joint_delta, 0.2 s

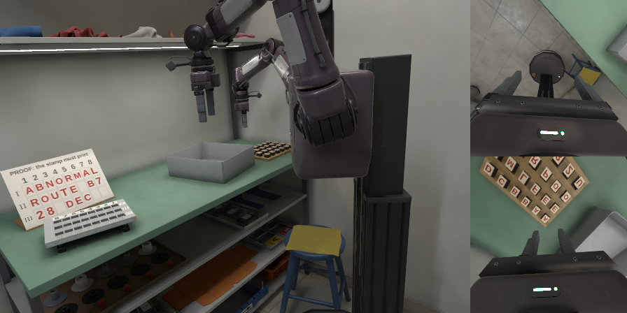R joints -25 133 -37 64 -35 61 -99, 346 -728 174, -1 0 -100, -20 98 0, 38. L joints 166 9 -124 105 -49 67 -172, 376 8 344, 0 0 -100, 0 -100 0, 110. Torso joints 667. Base. Camera 176 896 469, 14 -95 -27, -99 -12 -8

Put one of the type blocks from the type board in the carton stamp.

R442477496493618482367500 L500500500500500500500500
